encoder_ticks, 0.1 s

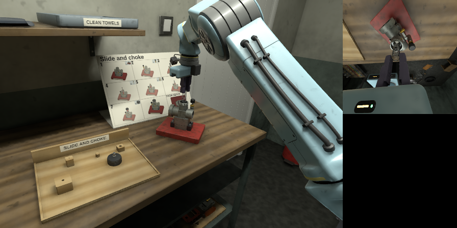R joints -5 49 -45 65 5 94 108, 659 -175 185, 0 -1 -100, 14 -99 1, 16. Torso joints 510. Base. Camera 126 350 420, 69 -59 -42, -63 -77 6
1992,2602,1532,2784,2102,3113,3276,16,510,0,0,2048

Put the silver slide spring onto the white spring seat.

1991,2605,1533,2791,2109,3101,3277,0,510,0,0,2048
